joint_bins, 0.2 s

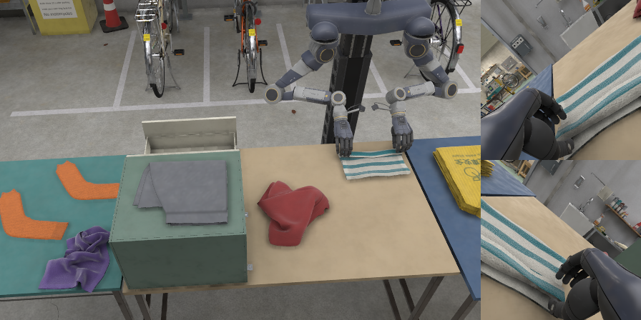R joints 79 42 -136 126 -26 -72 74, 396 -127 835, 34 0 -94, 94 0 34, 33, tips 15 23 124, 21 71 125, 4 70 125, -12 70 122, -27 73 109. L joints 76 37 -136 125 -29 -76 73, 389 106 835, 34 0 -94, -94 -1 -34, 32, tips 15 -23 125, 21 -70 126, 4 -70 125, -12 -70 122, -27 -72 109. Torso joints 554. Base. Camera 1751 -642 2181, -70 2 -71, 5 100 -2

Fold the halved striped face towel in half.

127 127 131 128 131 127 125 87 128 128 128 128 128 128 128 128 128 128 128 128 128 128 128 128 127 131 129 131 128 126 86 128 128 128 128 128 128 128 128 128 128 128 128 128 128 128 128 128 128 128
